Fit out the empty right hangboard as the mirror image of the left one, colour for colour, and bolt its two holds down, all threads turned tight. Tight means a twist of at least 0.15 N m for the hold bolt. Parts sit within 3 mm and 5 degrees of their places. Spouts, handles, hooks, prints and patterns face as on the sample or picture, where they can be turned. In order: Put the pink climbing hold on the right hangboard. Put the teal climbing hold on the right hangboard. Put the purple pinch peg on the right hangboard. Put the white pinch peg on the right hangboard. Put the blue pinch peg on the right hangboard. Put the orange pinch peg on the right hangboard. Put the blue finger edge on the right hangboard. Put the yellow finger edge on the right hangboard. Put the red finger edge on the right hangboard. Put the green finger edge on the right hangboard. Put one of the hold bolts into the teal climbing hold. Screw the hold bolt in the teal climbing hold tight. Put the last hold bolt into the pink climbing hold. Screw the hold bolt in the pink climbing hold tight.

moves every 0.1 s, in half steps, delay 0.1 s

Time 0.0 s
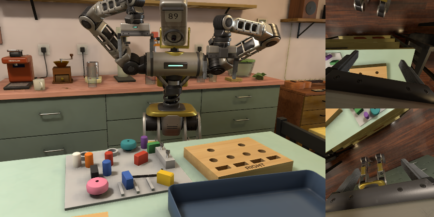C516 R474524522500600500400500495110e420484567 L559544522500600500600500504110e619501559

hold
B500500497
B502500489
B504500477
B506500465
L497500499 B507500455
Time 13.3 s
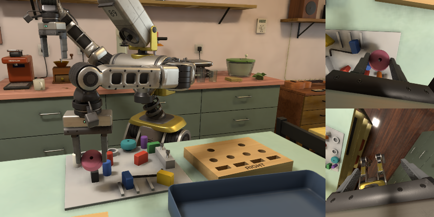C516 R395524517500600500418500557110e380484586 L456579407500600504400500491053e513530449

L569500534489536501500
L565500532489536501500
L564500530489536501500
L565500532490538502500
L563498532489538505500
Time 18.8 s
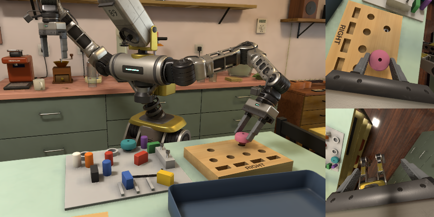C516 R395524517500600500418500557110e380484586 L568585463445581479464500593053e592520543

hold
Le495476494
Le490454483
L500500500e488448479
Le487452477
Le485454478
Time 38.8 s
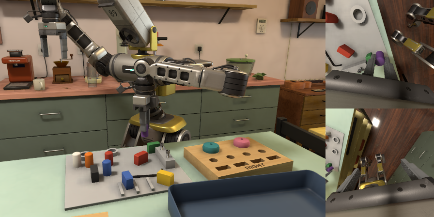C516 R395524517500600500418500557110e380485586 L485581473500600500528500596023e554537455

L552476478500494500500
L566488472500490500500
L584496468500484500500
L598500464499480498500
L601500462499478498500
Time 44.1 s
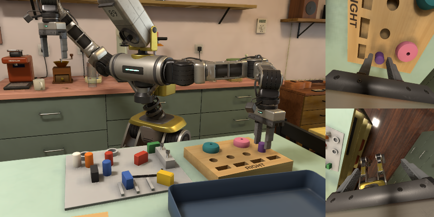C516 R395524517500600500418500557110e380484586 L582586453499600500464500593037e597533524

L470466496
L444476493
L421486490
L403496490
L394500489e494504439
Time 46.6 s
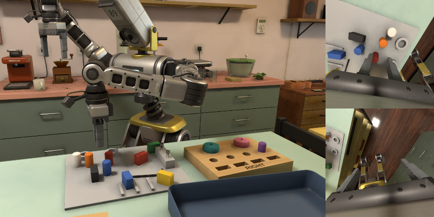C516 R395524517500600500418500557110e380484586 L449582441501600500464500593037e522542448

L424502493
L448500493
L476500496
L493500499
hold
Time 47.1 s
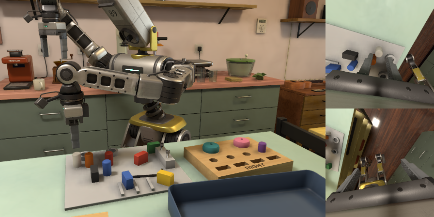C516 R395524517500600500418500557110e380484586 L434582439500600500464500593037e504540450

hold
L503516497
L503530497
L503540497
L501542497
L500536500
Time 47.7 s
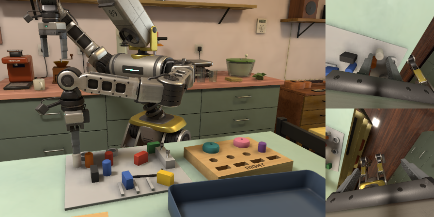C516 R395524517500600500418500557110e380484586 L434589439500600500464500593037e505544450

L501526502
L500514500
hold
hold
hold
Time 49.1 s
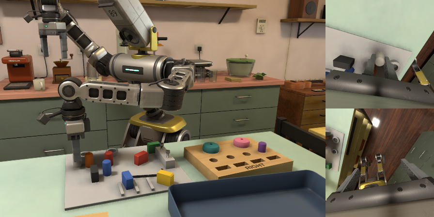C516 R395524517500600500418500557110e380484586 L434593439500600500464500593023e505546450

L503434501
L510434502
L523446503
L543462502e541480492
L563478502e566476491
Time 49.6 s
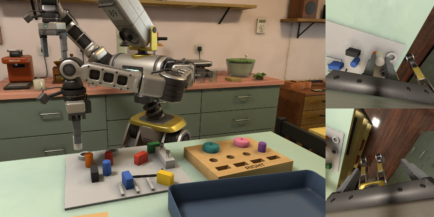C516 R395524517500600500418500557110e380484586 L438577439500600500464500593023e509538449

L582492506e584484492
L596498508502500499500
L605498509
L609500507
L610500509
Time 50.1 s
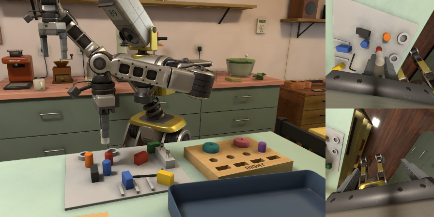C516 R395524517500600500418500557110e380484586 L459575440500600500464500593023e530536448

L610500509
L609502507
L609502507
L607500508
L607500508
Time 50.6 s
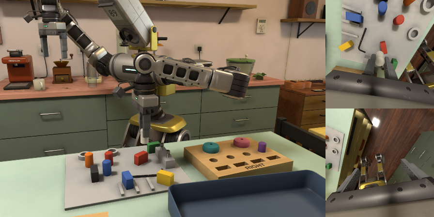C516 R395524517500600500418500557110e380484586 L492575442500600500464500593023e563538460

L609500507
L609500507
L608500510
L608500510
L609498507
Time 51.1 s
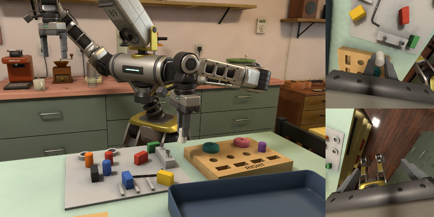C516 R395524517500600500418500557110e380484586 L519575444500600500464500593023e581537477

L609498507
L609500507
L609500507e530504579
L604502507
L596504507
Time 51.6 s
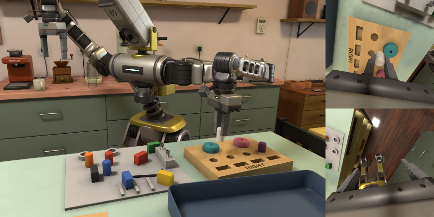C516 R395524517500600500418500557110e380484586 L552575446499600500464500593023e595536504

L580512507
L559524504
L536534501
L513538500
L503530501
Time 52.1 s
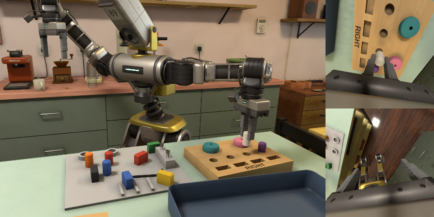C516 R395524517500600500418500557110e380484586 L568580447500600500464500593023e596536513

hold
L500502500
hold
hold
L500508500
L499514498
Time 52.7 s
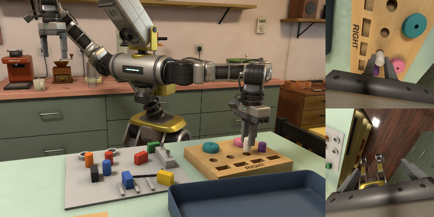C516 R395524517500600500418500557110e380484586 L568584447500600500464500593023e596535513

L499514498
L500512500
L500514500
L500518500
L500524500
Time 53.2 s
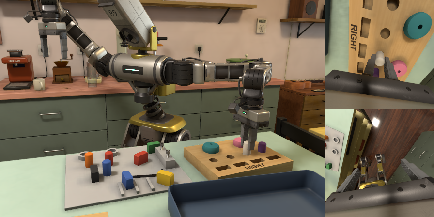C516 R395524517500600500418500557110e380484586 L568588447500600500464500593023e596535513

L500528500
L500528500
L500522500
L500524500
hold
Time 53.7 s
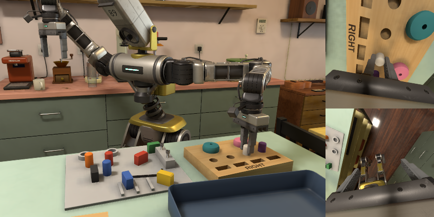C516 R394524518500600500418500557110e380484586 L568590447500600500464500593023e596535513

L500518500
L500510500
L500506500
L500500500
hold
hold
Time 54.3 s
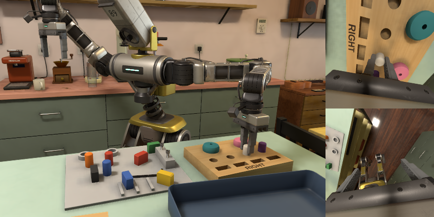C516 R395524518500600500418500557110e380484586 L568590447500600500464500593023e596535514

hold
L500500500500500500514
hold
hold
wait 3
L500490500
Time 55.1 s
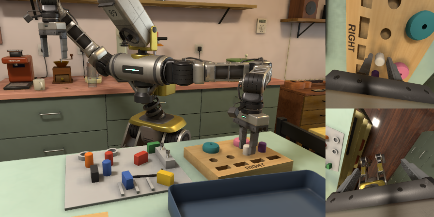C516 R395524517500600500418500557110e380484586 L568590447500600500464500593037e596535514

L500472500
L493462499
L480460496
L461468492
L437480487
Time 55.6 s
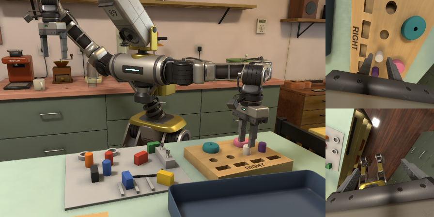C516 R395524517500600500418500557110e380484586 L566583447500600500464500593037e596534512

L417492483e487506438
L403500481e482510427
L395502478e472508416
L393502479
L395504478
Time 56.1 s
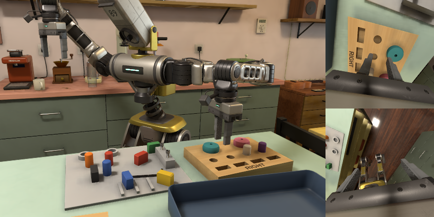C516 R395524517500600500418500557110e380484586 L544581442500600500464500593037e592535495

L395502478
L393502479
L393502479
L395504478
L395504478e423506428
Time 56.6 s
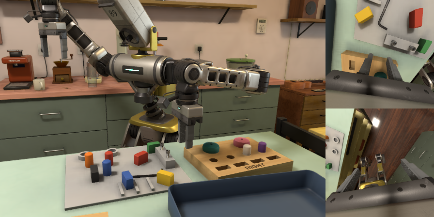C516 R395524517500600500418500557110e380484586 L515581437500600500464500593037e577538471

L395502478
L395500478
L393504479
L393504479
L398502479
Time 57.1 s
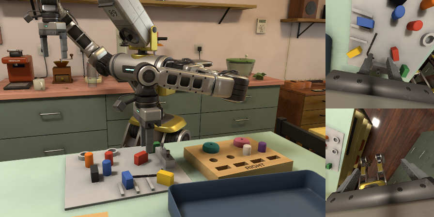C516 R395524517500600500418500557110e380484586 L486582431500600500464500593037e552540454

L403502481
L417502483
L439502486
L464500493
L486500498
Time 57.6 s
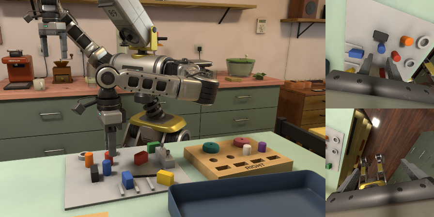C516 R395524517500600500418500557110e380484586 L461583426500600500464500593037e528541448

hold
L502500499
hold
hold
L500514500
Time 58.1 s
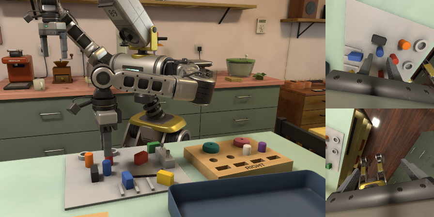C516 R395524517500600500418500557110e380484586 L460582426500600500464500593037e528541448

L500530500
L500540500
L500542500
L500536500
L500526500
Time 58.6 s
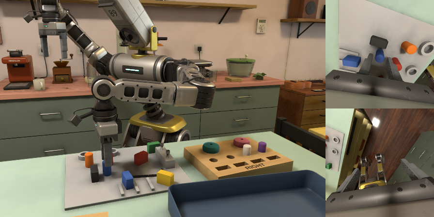C516 R395524517500600500418500557110e380484586 L460591426500600500464500593037e528544448

L500514500
hold
hold
L500500500500500500463
hold
hold
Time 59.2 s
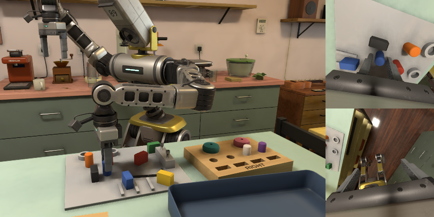C516 R395524517500600500418500557110e380484586 L460594426500600500464500593028e528545448

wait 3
L500496500
L500480500
L500460500
L500444500
L504436500
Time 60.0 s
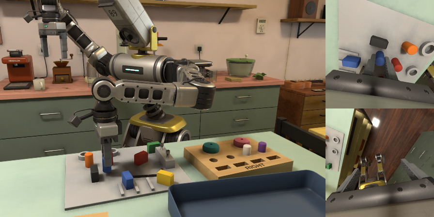C516 R395524517500600500418500557110e380484586 L460588426500600500464500593023e528542448

L514440502
L529452506
L548470509
L564484510
L581494513e578496517
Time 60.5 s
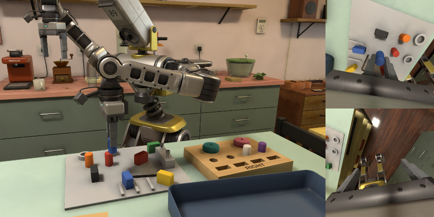C516 R395524517500600500418500557110e380484586 L468575427500600500464500593023e537538449

L596500517e590498527
L603502519e598500536
L605502518
L605498518
L606500520
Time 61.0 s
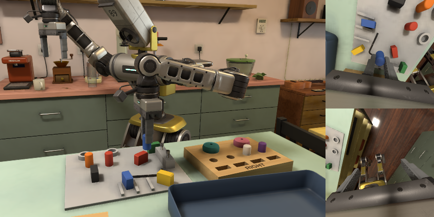C516 R395524517500600500418500557110e380484586 L492575431500600500464500593023e557538457

L606500520
L605500518
L605500518
L605500518
L605498518
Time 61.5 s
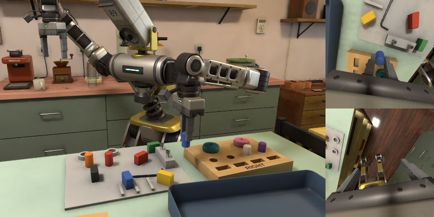C516 R395524517500600500418500557110e380484586 L521575436500600500464500593023e580537475

L605500518
L598504517e540498576
L586508515e527500564
L567518511e518500549
L545528508e512500536
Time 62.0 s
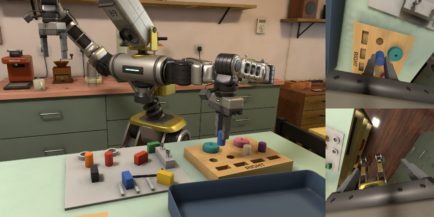C516 R395524517500600500418500557110e380485586 L548576441500600500464500593023e592536496

L524536504
L507536501
L500522500500502500500
hold
hold
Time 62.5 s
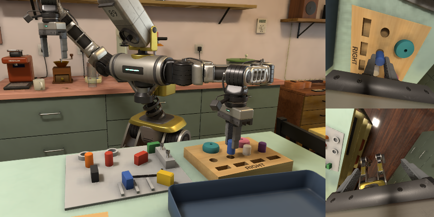C516 R395524517500600500418500557110e380484586 L554584442500600500464500593023e594536501

hold
L500508500
L500514500
L498514501
L498512501
L500514500
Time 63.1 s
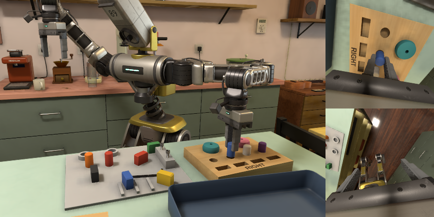C516 R395524517500600500418500557110e380484586 L554586442500600500465500594023e594535502

L500518500
L500524500
L500530500
L500530500
L500530500
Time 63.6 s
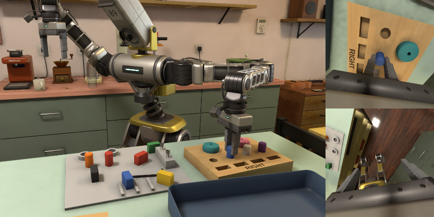C516 R395524518500600500418500557110e380484586 L554589442500600499464501593023e594535502

hold
L500524500
L500518500
L500510500
L500504500
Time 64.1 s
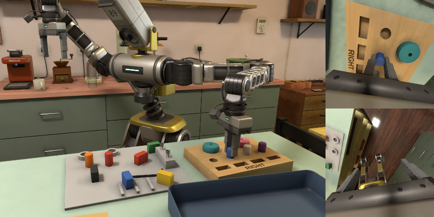C516 R395524518500600500418500557110e380485586 L554590442500600500464500593023e594535502

L500500500
hold
hold
L500500500500500500514
hold
hold
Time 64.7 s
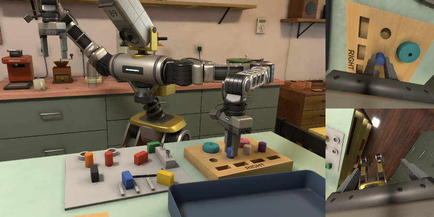C516 R395524517500600500418500557110e380485586 L554590442500600500465500594035e594535502

hold
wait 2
L500490500
L500472500
L493460499e498510492
L480460500
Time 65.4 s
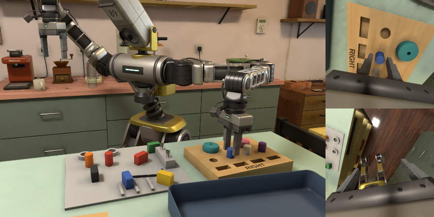C516 R395524517500600500418500557110e380484586 L554587442500600500465500594037e594535502

L460470499
L436482499
L415492497
L401498495
L394502494
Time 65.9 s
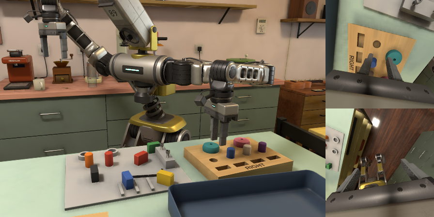C516 R395524517500600500418500557110e380484586 L540580441500600500464500593037e591536492

L392504495
L391502497
L393502497
L393502497
L392504495
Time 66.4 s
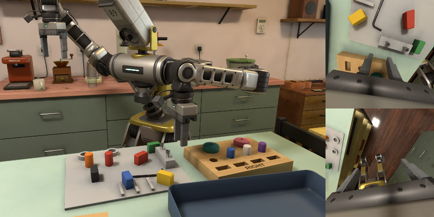C516 R395524517500600500418500557110e380484586 L511581440500600500465500594037e576538470

L392504495e415502436
L393502497
L393500497
L393502497
L393504497
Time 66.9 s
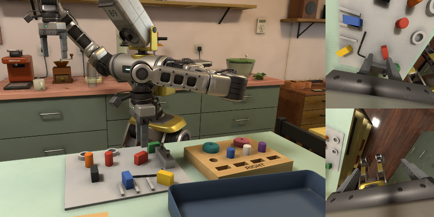C516 R395524517500600500418500557110e380484586 L482582440500600500464500593037e551539454

L393504497
L395502496
L399502496
L417502496
L439502497
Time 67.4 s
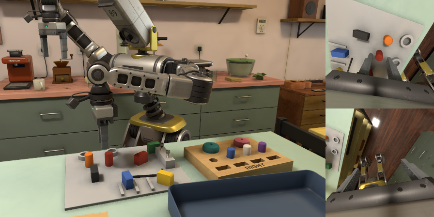C516 R395524517500600500418500557110e380484586 L453582439501600500464500593037e523540448

L463500497
hold
L497500499
hold
hold
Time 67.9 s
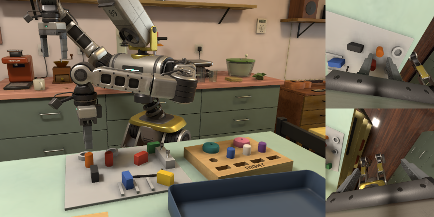C516 R395524517500600500418500557110e380484586 L444582439500600500464500593037e514540448

L500514500
L500530500
L500540500
L500542500
L500536500
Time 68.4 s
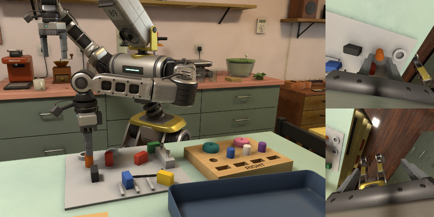C516 R395524517500600500418500557110e380484586 L444590439500600500465500593037e515543448

L500526500
L500514500
hold
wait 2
L500498500500500500463
hold
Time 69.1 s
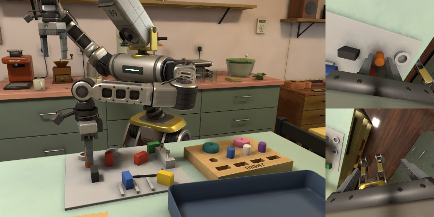C516 R395524517500600500418500557110e380484586 L444594439500600500465500593037e515545449

L500500500
hold
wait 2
L500490500
L500472500
L502452499
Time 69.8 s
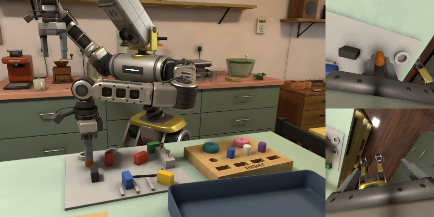C516 R395524517500600500418500557110e380484586 L444592438500600500464500593023e515544449

L503436501
L511436499
L522446501
L539462499
L558478497
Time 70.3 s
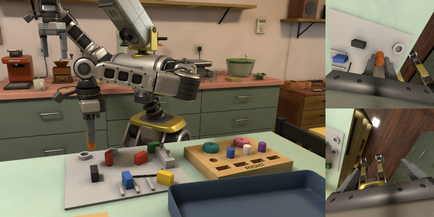C516 R395524517500600500418500557110e380484586 L447577439500600500465500594023e517538448

L578490497e573496501
L594498499e589494507
L603500499e602500515
L607500499
L607500499
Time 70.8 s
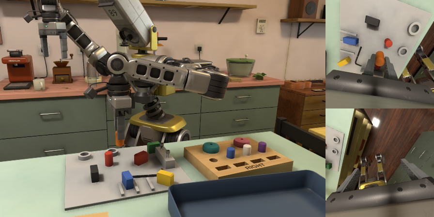C516 R395524517500600500418500557110e380484586 L471575438499600499465500593023e538537450

L605500498
L605500498
L607500499
L607500499
L607500497
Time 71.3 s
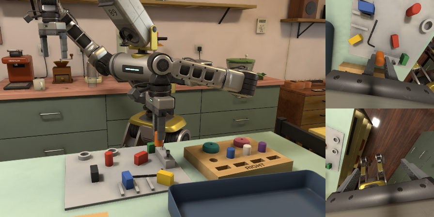C516 R395524517500600500418500557110e380484586 L500575437500600500465500594023e564538460

L607500497
L606500500
L601502500
L594504499e545500561
L578512497e534504550
